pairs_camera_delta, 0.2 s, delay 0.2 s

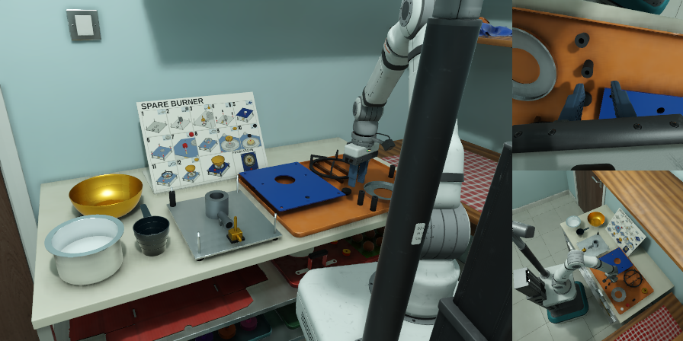R 306 31 1137, -3 91 41, -76 24 -60, 36. Base. Camera 585, 3 -91 -42

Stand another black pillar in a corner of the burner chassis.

position x=+18 y=+1 z=+2 rotation rx=+0.2 ry=+0.9 rz=-0.1 | base forward=+0 left=+0 turn_left=+0.0
